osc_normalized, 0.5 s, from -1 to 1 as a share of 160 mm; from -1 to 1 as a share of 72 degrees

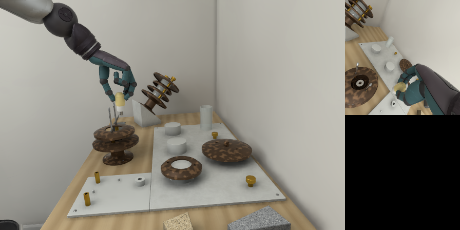R 504 289 1067, 3 2 -100, 73 68 3, 20, tips 16 29 124, 24 63 125, 6 65 125, -10 43 56, -22 41 51. Base. Camera 853 -296 1197, -29 91 -28, 95 29 -5

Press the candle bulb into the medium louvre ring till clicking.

[-0.399, 0.371, 0.068, 0.000, -0.005, 0.207, 0.89, 0.001, -0.019, 0.010, 0.000, 0.000, 0.000, 0.000, 0.000, 0.000, 0.000, 0.000, 0.000, 0.000, 0.000, 0.000, 0.000, 0.000, 0.000]
